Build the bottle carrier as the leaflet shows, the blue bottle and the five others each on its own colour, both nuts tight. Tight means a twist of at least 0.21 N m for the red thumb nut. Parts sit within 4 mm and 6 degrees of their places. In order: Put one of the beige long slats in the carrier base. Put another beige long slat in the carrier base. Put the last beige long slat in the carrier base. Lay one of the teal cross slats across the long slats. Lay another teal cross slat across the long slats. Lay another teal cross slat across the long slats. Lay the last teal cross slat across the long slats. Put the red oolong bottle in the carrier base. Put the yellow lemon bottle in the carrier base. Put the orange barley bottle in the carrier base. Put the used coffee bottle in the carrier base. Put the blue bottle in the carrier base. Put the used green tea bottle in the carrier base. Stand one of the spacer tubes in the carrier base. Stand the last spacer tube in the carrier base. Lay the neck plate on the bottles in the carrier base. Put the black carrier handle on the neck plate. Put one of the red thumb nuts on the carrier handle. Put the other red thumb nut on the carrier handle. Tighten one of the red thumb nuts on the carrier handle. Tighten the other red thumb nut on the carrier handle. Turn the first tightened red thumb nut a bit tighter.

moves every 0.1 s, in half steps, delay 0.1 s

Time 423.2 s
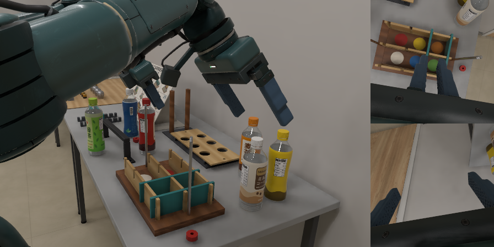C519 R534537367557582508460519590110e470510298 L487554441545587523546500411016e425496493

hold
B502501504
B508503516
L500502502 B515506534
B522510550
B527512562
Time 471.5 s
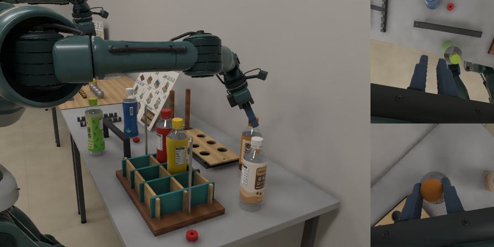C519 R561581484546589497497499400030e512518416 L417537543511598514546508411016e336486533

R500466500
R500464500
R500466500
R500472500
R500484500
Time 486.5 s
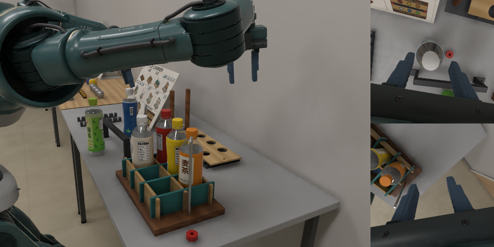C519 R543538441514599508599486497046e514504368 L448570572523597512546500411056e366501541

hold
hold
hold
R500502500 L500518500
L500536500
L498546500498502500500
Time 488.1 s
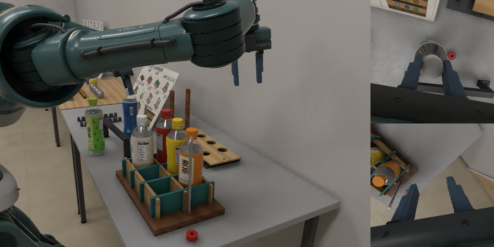C519 R544538441515599507599485497046e514504368 L448579572523597511546499411031e367505541

L500498500
L500488500
L500476500
L500466500
L500464500
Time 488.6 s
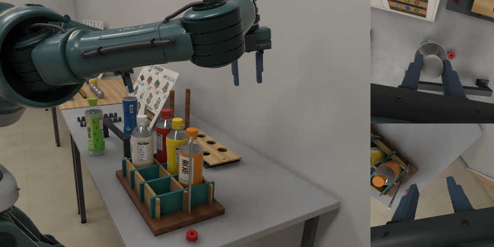C519 R544538441515599507599485497046e514504368 L448574572523597511546499411031e366504541

L500466500
L500472500
L500484500
L500494500
hold
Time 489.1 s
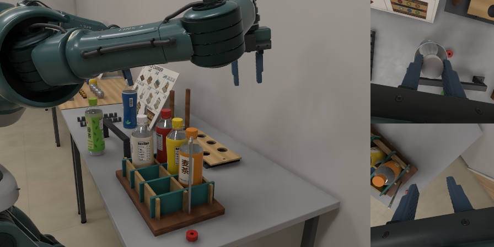C519 R544538441515599507599485497046e514504368 L447569572523597511546499411031e365501541

hold
L500484486500506500500
L501468467500512500500
L502450441500520500500
L502444416500528500500e476462492
L503438396500534500500
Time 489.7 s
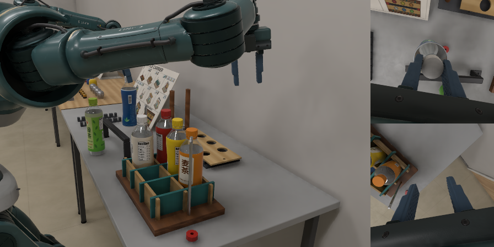C519 R544538441515599507599485497046e514504368 L448561564524597509536500407031e361496540

L501436386498538500500
L503436384498540500500
L503436384498540500500
L507438381498540500500
L510438381500540500500e517464483
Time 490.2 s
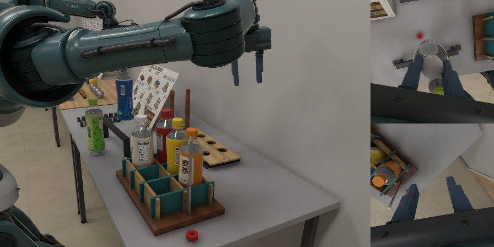C519 R544538441515599507599485497046e514504368 L448545534526597501502500400031e359487537

L517438382500540500500e529460479
L523436383498542500500
L528436386498542500500
L532436389498540500500
L538436390500540500500
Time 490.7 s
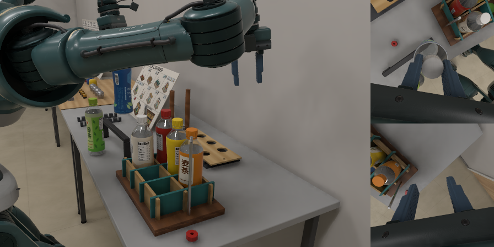C519 R544538441515599507599485497046e514504368 L453529504524597491466500406031e369478531

L545436391500540500500
L551438394500542500500e579470448
L554440396500540500500
L559450395500542500500
L561464394498542498500
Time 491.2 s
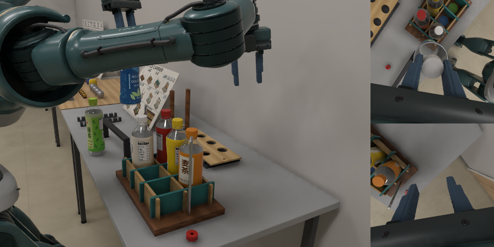C519 R544538441515599507599485497046e514504368 L465513476518597484434500425031e391471517

R500500500 L560500399498540498500
L556538408500536498500
L545580428500528500500e563532463
L532606448500520500500
L521622468500514498500
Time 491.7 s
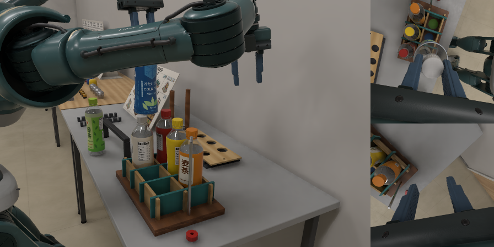C519 R544538441515599507599485497046e514504368 L479521453512597478414499449031e410478505

L513628480500508498500
L506620489500504500500
L501606494500502500500
L500578498
L500554500
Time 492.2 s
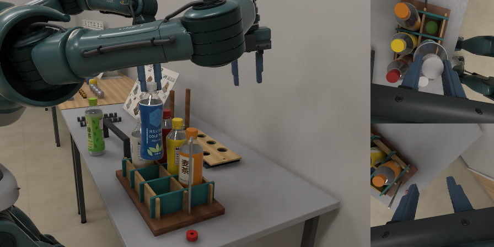C519 R544538441515599507599485497046e514504368 L481551449511597477411499455031e415490507

L500526502
hold
L500500500
hold
L500502500
L500514500
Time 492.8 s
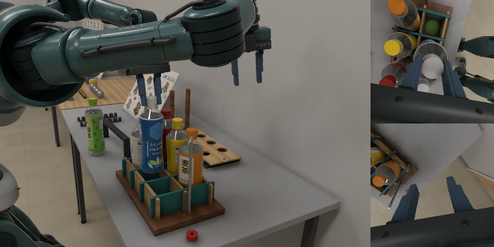C519 R544538441515599507599485497046e514504368 L481556449511597477411500454031e416492507

L502528500
L502536500e507510495
L500538500
L498544500
L500552500
